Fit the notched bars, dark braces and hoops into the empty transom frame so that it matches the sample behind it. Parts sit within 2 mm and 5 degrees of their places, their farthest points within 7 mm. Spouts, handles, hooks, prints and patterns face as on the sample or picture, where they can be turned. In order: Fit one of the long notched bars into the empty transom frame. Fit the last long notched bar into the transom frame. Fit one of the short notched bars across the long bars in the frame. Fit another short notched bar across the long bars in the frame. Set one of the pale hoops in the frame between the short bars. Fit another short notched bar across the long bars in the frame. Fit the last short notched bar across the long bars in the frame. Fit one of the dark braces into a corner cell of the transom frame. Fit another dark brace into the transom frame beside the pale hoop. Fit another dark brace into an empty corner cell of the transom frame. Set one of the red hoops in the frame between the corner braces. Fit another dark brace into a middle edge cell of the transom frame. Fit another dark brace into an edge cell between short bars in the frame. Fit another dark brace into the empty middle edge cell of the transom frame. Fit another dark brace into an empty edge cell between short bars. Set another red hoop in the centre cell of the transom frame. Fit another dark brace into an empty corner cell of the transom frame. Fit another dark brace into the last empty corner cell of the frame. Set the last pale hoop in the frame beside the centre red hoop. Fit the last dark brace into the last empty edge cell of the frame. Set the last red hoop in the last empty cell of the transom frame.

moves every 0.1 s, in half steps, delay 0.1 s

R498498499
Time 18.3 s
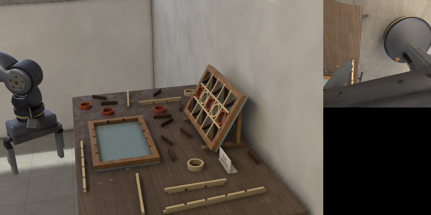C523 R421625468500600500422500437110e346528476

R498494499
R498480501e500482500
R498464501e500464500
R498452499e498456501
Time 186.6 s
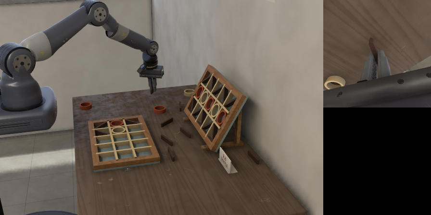C523 R486670706504599515402501522007e432565654

R459492408499440502500
R462494411499442502500
R463496413500440500500
R464496417500438500500
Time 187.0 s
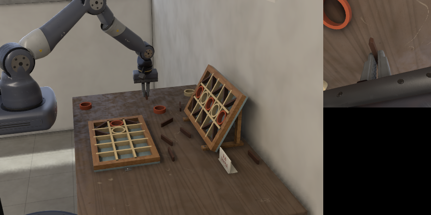C523 R478669686497599514403501477007e432552645

R465496421500440500500
R467496422498440501500
R467496422498440501500
R467496422500440500500
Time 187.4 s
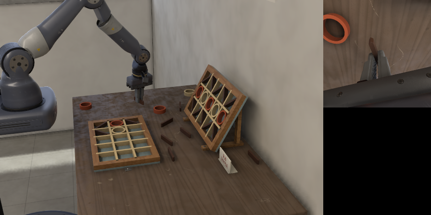C523 R471669668492599512423501437007e432545637

R468498424500440500500
R468498424498440501500
R469498426498440501500
R470498423500440500500
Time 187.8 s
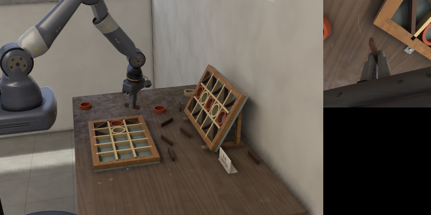C523 R464668652487599506459501409007e431540630

R470498423500442500500
R469498421498440501500
R467498422498440501500
R469498419500440500500
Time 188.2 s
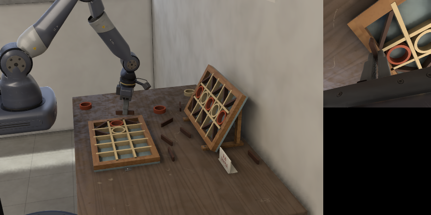C523 R458668635486599500503500400007e431536623

R468500418500442500500
R467500414500440500500
R465500412498440501500
R464500408498440501500
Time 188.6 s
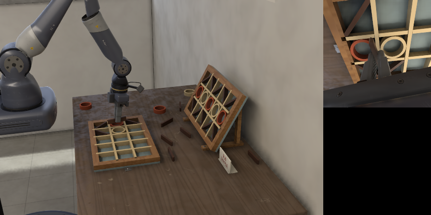C523 R451669616487599494546501411007e430532614

R464502404500440500500
R466504410500448500500
R470504423498458501500
R478506446498472499500
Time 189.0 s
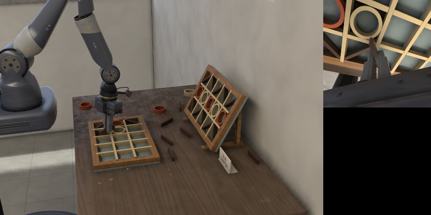C523 R444669597491599490578501437007e429530603

R486508465499482498500
R493504481500490500500
R498500494
hold
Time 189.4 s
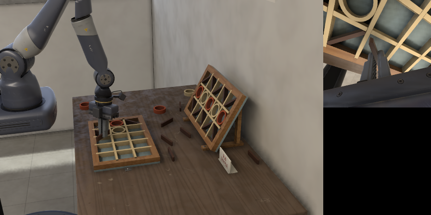C523 R441671590493599488585500447007e430530597

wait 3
R498500501
hold
hold
R500500500
hold
hold
R500506500
R500512500
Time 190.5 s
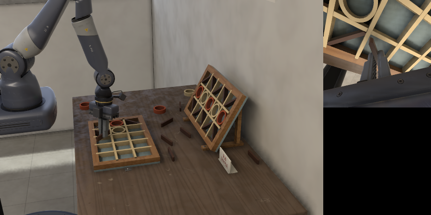C523 R442671590493599488585500447007e430530597

R500514500
R500510500
hold
R498500499
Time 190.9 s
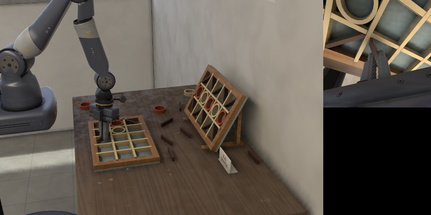C523 R442674590492599488585500447007e432533597

R498500499
hold
hold
R500504500500496500500
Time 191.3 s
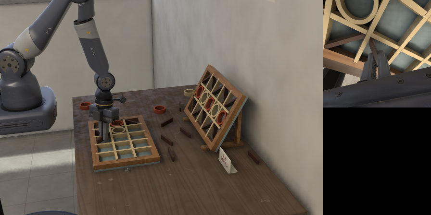C523 R442674590493599488585500447007e432533597

R500508500500494500500
R498512501500490500500
R498518501500488500500
R498524501500490500500
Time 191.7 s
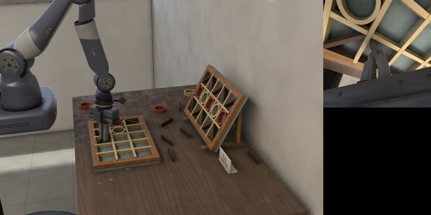C523 R442675590493599487587500451007e433534597

R498526501
R498522499
R498516499
R498516499500502500500
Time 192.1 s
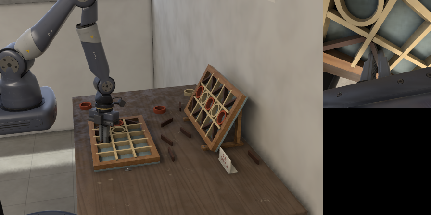C523 R442678590494599487588500453007e436537598

R498514499500504500500
R498512499501500502500
R498510499501492502500
hold
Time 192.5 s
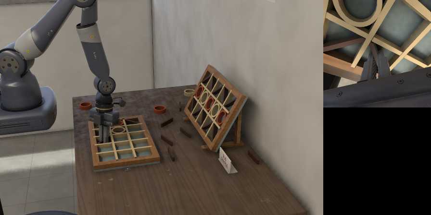C523 R442678590493599487587500451007e436537598

hold
R498504499500496500513
R498502499
R498500501
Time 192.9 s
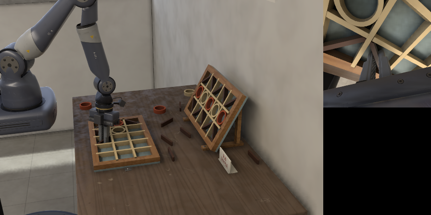C523 R442678590493599487588500453014e436537598

hold
hold
R499498498
hold
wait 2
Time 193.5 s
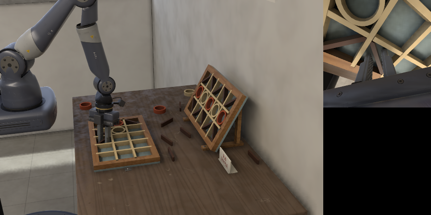C523 R441678590493599487589500454020e436537598

R500482500500500500503
R502466501
R523454514
R549454534502502499500
R575466553506504498500
